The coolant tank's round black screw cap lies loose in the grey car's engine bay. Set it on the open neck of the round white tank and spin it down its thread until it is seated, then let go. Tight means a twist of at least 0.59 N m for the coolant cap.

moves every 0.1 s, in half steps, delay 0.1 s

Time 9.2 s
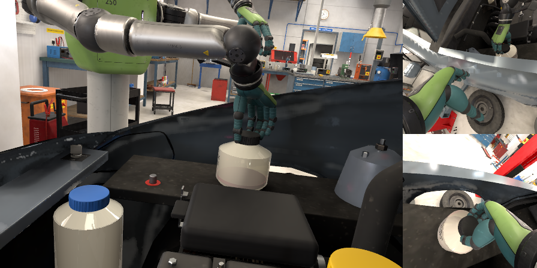C514 R530542427499600499560501580051t515513624i521578625m504581625r487574621l472576609e441492434 L536494503500600501435500576096t515512623i521394624m504394625r487393622l472396602e550474597

R502502500498542500500
R504502500498564500500
R504502502500582500500
R504502502500586500500
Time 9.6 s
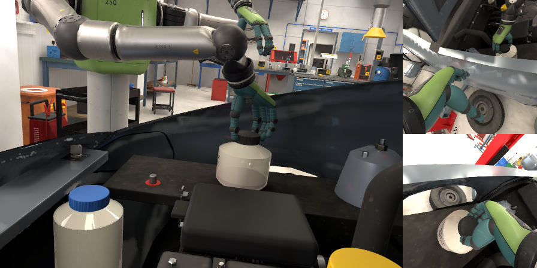C514 R531542427499600500588501548051t516513624i521578625m504581625r487574621l472576609e429499426 L536494503500600501435500576096t515512623i521394624m504394625r487393622l472396602e550474597

R504502500500588500500t502541487m500487497r501497500
R504502500498586500500
R504502500498584500500
R504502500500588500500e510498506
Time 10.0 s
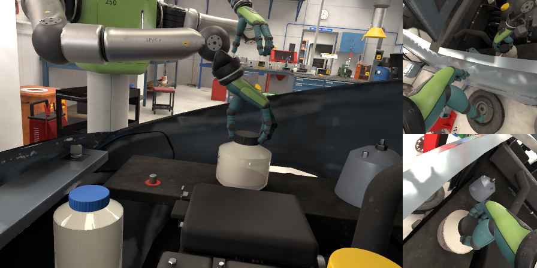C514 R531542427499600500597501477051t515514624i521578625m504581625r488575621l472576609e423500423 L536494503500600501435500576096t515512623i521394624m504394625r487393622l472396602e550474597

R506502498500590500500e527498515
R506502498500590500500e541500526
R504500498500590500500
R504500496500590500500
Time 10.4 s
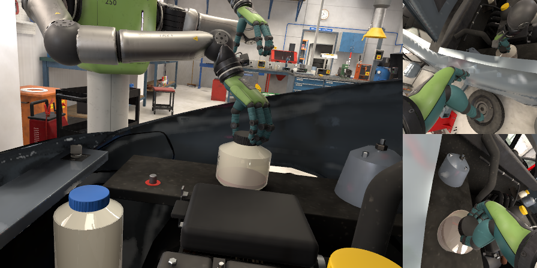C514 R532542427500600501561501421051t515514624i521578625m504581625r488575621l472576609e431501428 L536494503500600501435500576096t515512623i521394624m504394625r487393622l472396602e550474597

R504500496500588500500
R502500496500590502500e570468551
R502500496500588502500e574440549
R502500496500576500500e564440545
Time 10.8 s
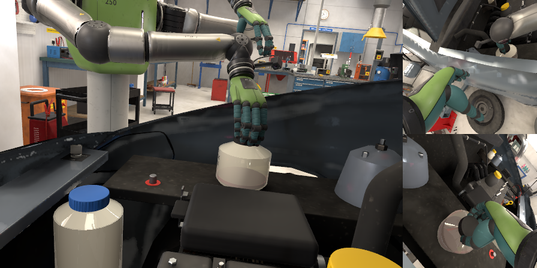C514 R533543426501600501501501400051t514514624i521578625m504581625r488575621l472576609e445495439 L536494503501600501435500576096t515512623i521394624m504394625r487393622l472396602e550474597

R500498498500554500500e546456538
R500498498500530502500e527472525
hold
R500498500500502500500
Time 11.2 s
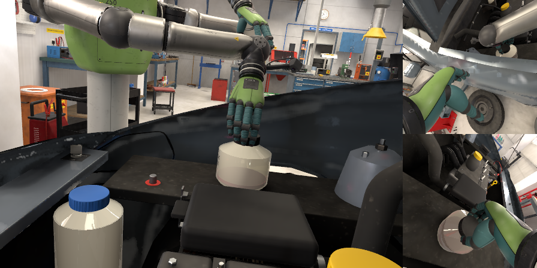C514 R533543426501600501482501402051t514514624i521578625m504581625r488575621l472576609e451489444 L536494503500600501435500576096t515512623i521394624m504394625r487393622l472396602e550474597

hold
Rt503535491i499482497m501488498
Rt501515498i499492499m500495499r500498500
R500498500500498500500t500499500i500501500m500501500r500501500
R500498500500496500500t500499500i500501500l500501500
R500500500500494500500t500499500i500502500m500502500r500502500l500503500
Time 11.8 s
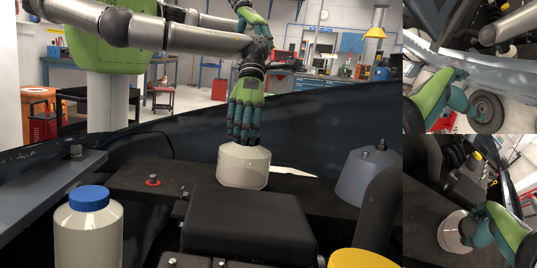C514 R532543426501600501483501401055t515511624i521580625m504583625r487576622l472576609e451489443 L536494503500600501435500576096t515512623i521394624m504394625r487393622l472396602e550474597

R500500500500484500500t500499500i500502500m500502500r500503500l500504500
R500500502500470500500t500496500i500504500m500504500r500505500l500506500
R500500502502442500500t500490499i500508500m500508500r500511500l500510500
R500500504502412502500t500494500i500505500m500506500l500509500e435498429
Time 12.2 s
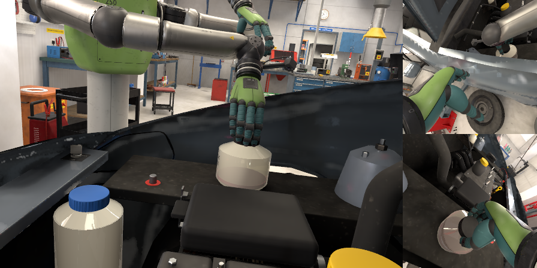C514 R533542426500600501509501400064t515507624i521585625m503587625r487582622l472584610e445490437 L536494503500600501435500576096t515512623i521394624m504394625r487393622l472396602e550474597

R498502504500398502500t500498500m500502500e425494427
R496502504500394500500m500498500l501502499e423496435
R496500504502394500500t500502500e428498447
R494500504502394500500e438496459
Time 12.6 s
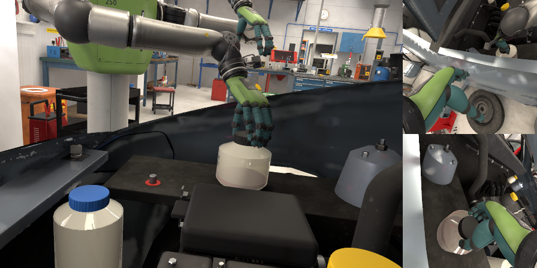C514 R532542427498600500583502444068t515505624i521587625m503588625r487588622l473587610e430488423 L536494503500600501435500576096t515512623i521394624m504394625r487393622l472396602e550474597

R496498502502400500500e455488470
R496498500502414498500l499503499e473492483
R498498500502420498500
R496500500502424500500
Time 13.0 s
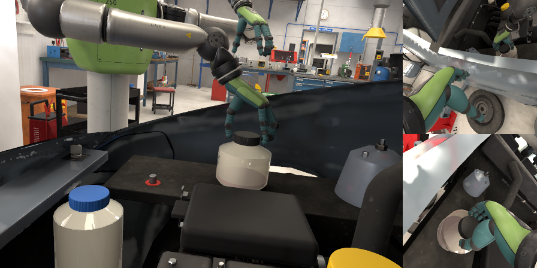C514 R531542427499600499600501507067t515506624i521587625m503588625r487588622l473587610e423487419 L536494503500600501435500576096t515512623i521394624m504394625r487393622l472396602e550474597

R498500498502424500500
R498500498502428500500
R498500500502438500500
R498498500502454498500
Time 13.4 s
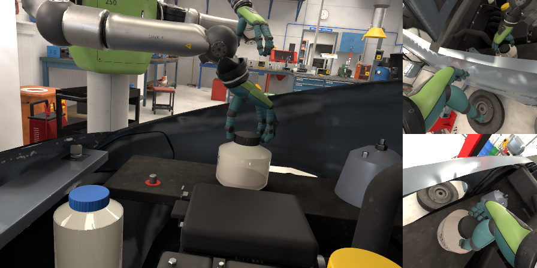C514 R531542427499600500587501550067t515506624i521587625m503588625r487588622l473587610e428491423 L536494503500600501435500576096t515512623i521394624m504394625r487393622l472396602e550474597

R500500500500478498500
hold
hold
hold
Rt500505500i500495500m501495500r500495500l499500499
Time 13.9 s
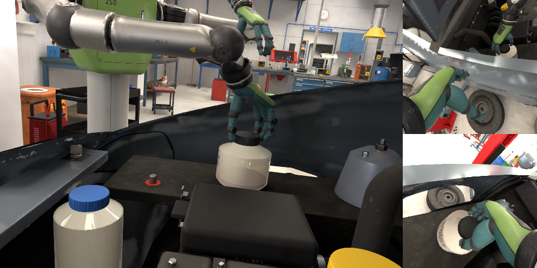C514 R531542427500600500581500558067t515506624i521587625m503588625r487588622l473587610e430492424 L536494503500600501435500576096t515512623i521394624m504394625r487393622l472396602e550474597

R500500500500500502500t500506500l499499499
Rt500506500i500495500m500495500r500495500l499500499
Rt500505500i500495500m500495500r500495500l499502499
Rt500500501i500495500m500495500r500495500l499503498
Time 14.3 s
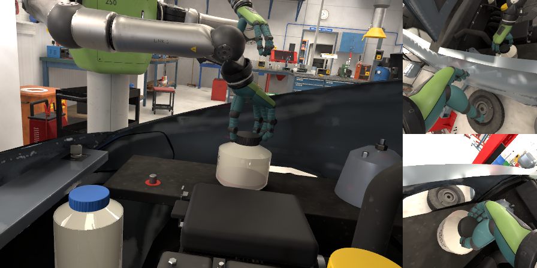C514 R531542427499600500581501558056t515511624i521581625m504582626r487582622l473583611e430491425 L536494503500600501435500576096t515512623i521394624m504394625r487393622l472396602e550474597

Rt500499500i500495500m500495500r500495500l499503498
R500500500500502500500t500502500i500499500m500499500r500495500l499508498
Rt501518498i500494499m500497499l499507498
R498500498500504500500t503533494i499486498m500493498
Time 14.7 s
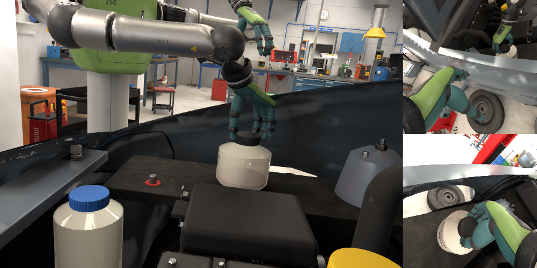C514 R531542427499600500582501557053t515511624i521579625m504581626r487576622l472588610e430491424 L536494503500600501435500576096t515512623i521394624m504394625r487393622l472396602e550474597

R500500500500510500500t504541489i499480496m500488497l500501500
R502500500500524498500i499479496l500498501
R504500502500542498500t503540488i499477495m501485496r500497500e473490479
R504500502498560500500l500499500
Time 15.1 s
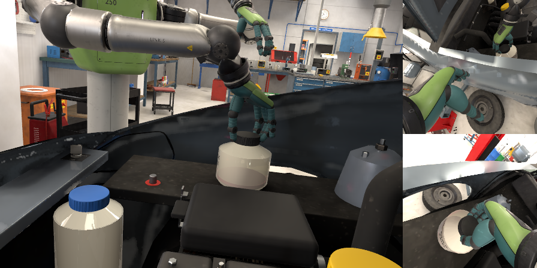C514 R530542427500600500591500542050t516514624i521579625m504581625r487575622l472588610e426491422 L536494503500600501435500576096t515512623i521394624m504394625r487393622l472396602e550474597

R504500502498570500500r500494499l500501500
R506502502500578498500m500485497e484506493
R506500500500580498500e496530506
R506500500500584500500e513522513
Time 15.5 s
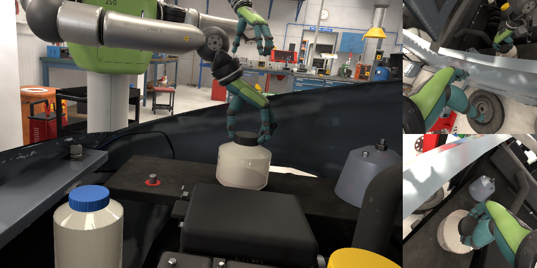C514 R531542427499600500598501479050t515514624i521579625m504581626r487574622l472587610e423491420 L536494503500600501435500576096t515512623i521394624m504394625r487393622l472396602e550474597

R506500498500590500500
R506500498498586498500
R504498498498568498500
R504498498500552500500
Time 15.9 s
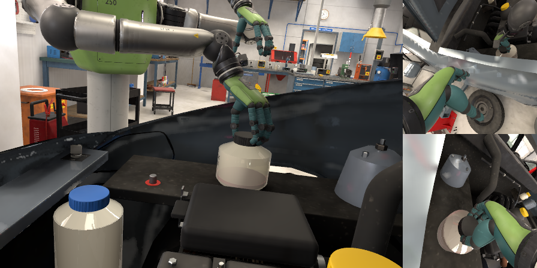C514 R532542427500600501571501429050t515514624i521578625m503581626r487574622l472588610e429493424 L536494503500600501435500576096t515512623i521394624m504394625r487393622l472396602e550474597

R502498498500540500500
R502498498498536500500e527494517
R502498498498534502500
R502498498498534502500
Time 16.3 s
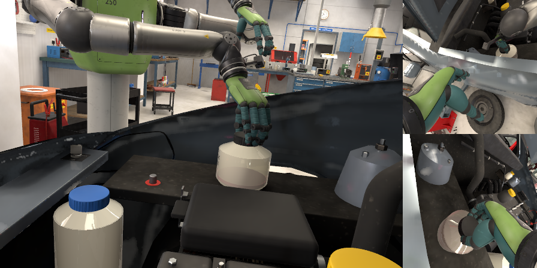C514 R532542427500600501552501415050t513514624i521578625m504581626r487574622l472588610e435493428 L536494503500600501435500576096t515512623i521394624m504394625r487393622l472396602e550474597

R502498498498534500500e525494519
R500498496498534500500e527486519
R498498496500536500500e527490521
R498498496500532500500t510541488r501494499
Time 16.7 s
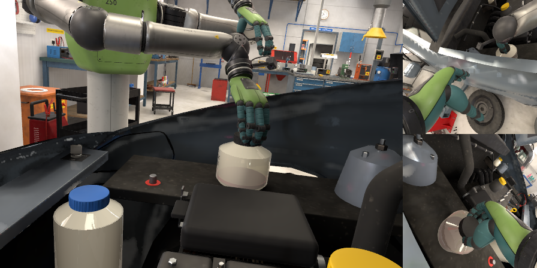C514 R533543427500600501530501405050t508514624i522577625m505581626r487576622l472588610e440491433 L536494503500600501435500576096t515512623i521394624m504394625r487393622l472396602e550474597

R498498496498522500500
R496498498498516502500t514541488i498480495
R496498498500516502500
R496498498500516500500t516541488
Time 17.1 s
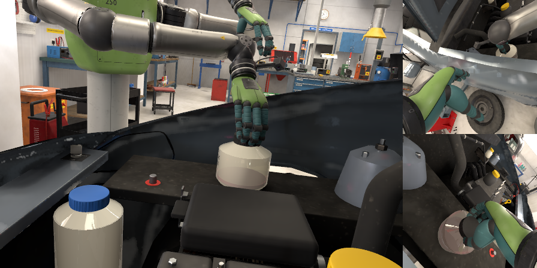C514 R533543427500600501519501402050t507514624i523576625m505581626r488577622l472588610e443491435 L536494503500600501435500576096t515512623i521394624m504394625r487393622l472396602e550474597

R496498498500516500500t517541488
R496498498500516502500t518542487
R500500500500496500500
Rt519542487
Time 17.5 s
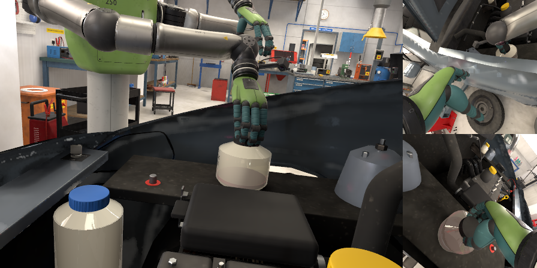C514 R533543426500600501519501402050t510513624i522577625m505581626r488576622l472588610e443492436 L536494503500600501435500576096t515512623i521394624m504394625r487393622l472396602e550474597

hold
hold
Rt518542486 L500500500
Rt511524496i498489498m499492498r500497499
R500498500t501502500i500499500m500499500r500499500l500501500
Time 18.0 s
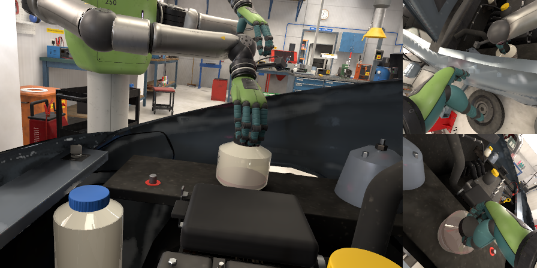C514 R533543426500600501519501402052t510512624i522577625m505581626r488576622l472588610e443492435 L536494503500600501435500576096t515512623i521394624m504394625r487393622l472396602e550474597

Rt500499500i500501500m500501500r500501500
R500496502t500499500i500501500m500502500r500502500l500502499
R500488502t501499500i500502500m500502500r500503500l500502499
R500472500t501498500i500502500m500502500r500503500l500503499e504470494
R494450500500498500500t503493500i499508500m500507500r500508500l500508497e495452482
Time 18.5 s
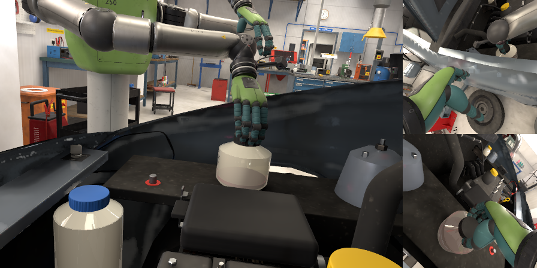C514 R533540426500600501517501401057t510510624i523580625m505584626r488579622l472590609e443489435 L536494503500600501435500576096t515512623i521394624m504394625r487393622l472396602e550474597

R482424497500492500500t504490500i499514500m500512500r500513500l500511495e481450469
R470412493500482500500t504487500i499516500m499515499r500516500l500511495
R456412490500474500500t502486500i499513500m499516499r500517499l500508496
R439424489500470502500t501490500m500510499
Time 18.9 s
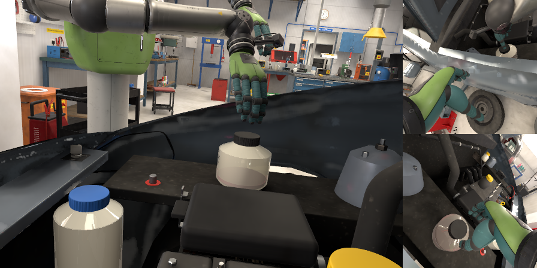C514 R527522425501600500529500404088t514496624i521597626m504600626r487597622l472603603e436479426 L536494503500600501435500576096t515512623i521394624m504394625r487393622l472396602e550474597

R425434487500468502500i500505500m500503500
R421448485500470502500t501500500m500498500r500502500e412476446
R425462485502472502500e414482456
R435474487502478500500e424490465
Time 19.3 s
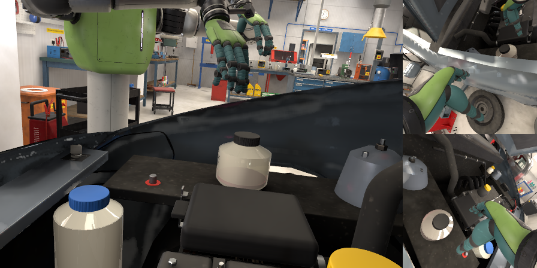C514 R510510422500600500550499413096t515492624i521602625m504603625r487603621l472604602e417474414 L536494503500600501435500576096t515512623i521394624m504394625r487393622l472396602e550474597

R456486492500484500500
R476494495500492502500
R490498498l500499501
Rl500498501
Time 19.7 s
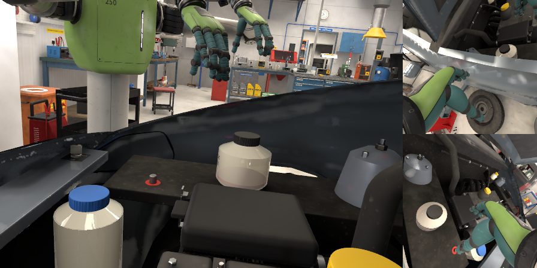C514 R504508421500600500556499417095t515492624i521602625m504602625r487603621l472604603e409474411 L536494503500600501435500576096t515512623i521394624m504394625r487393622l472396602e550474597

Rl500498501
R500500500500498500500
hold
hold
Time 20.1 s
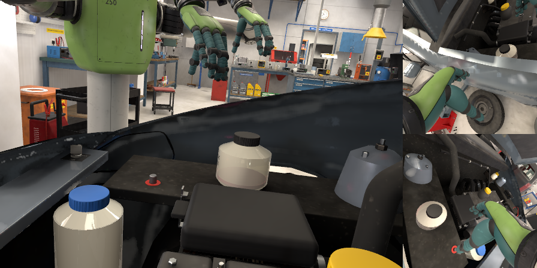C514 R503507421500600500557500418095t515492624i521602625m504602625r487603621l472602604e409474411 L536494503500600501435500576096t515512623i521394624m504394625r487393622l472396602e550474597

hold
hold
hold
hold
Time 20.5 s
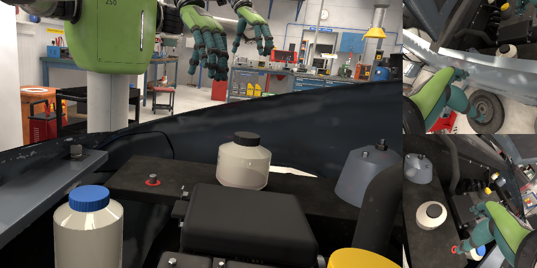C514 R504508421500600500557500418095t515492624i521602625m504602625r487603621l472602604e409474411 L536494503500600501435500576096t515512623i521394624m504394625r487393622l472396602e550474597

hold
hold
hold
hold
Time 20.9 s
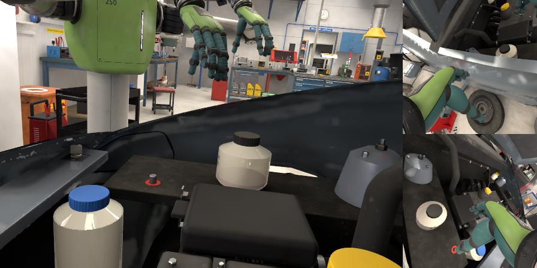C514 R504508421500600500557500418095t515492624i521602625m504602625r487603621l472602604e409474411 L536494503500600501435500576096t515512623i521394624m504394625r487393622l472396602e550474597

done
